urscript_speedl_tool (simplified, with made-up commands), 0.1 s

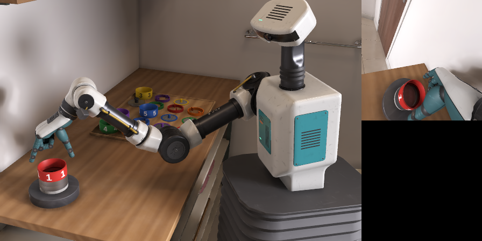R -363 608 1032, -2 100 1, -93 -2 -36, 69, tips 15 -10 124, 15 104 124, 6 43 70, -10 40 62, -22 40 56. Base. Camera 1543, 2 42 91, 100 -4 0

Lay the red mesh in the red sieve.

speedl(in_tool([-0.126, -0.118, -0.105, 0.00, 0.00, 0.00]), a=5)
rq_move(78)
set_thumb([0.000, 0.000, 0.000])
set_index([0.000, 0.000, 0.000])
set_middle([0.000, 0.000, 0.000])
set_ring([0.000, 0.000, 0.000])
set_little([-0.003, 0.001, 0.009])
set_base([0.000, 0.000, 0.00])
